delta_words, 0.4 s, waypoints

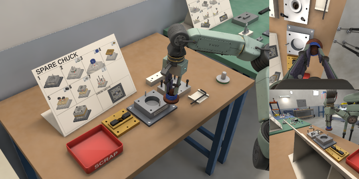R 151 725 902, 0 100 1, 78 1 -62, 23. Base. Camera 880, 0 63 78, 100 1 0

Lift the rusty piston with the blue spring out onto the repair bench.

R right 42 down 53 near 25 tipnear 1 ccw 5 tipright 1 close 23 B500500500
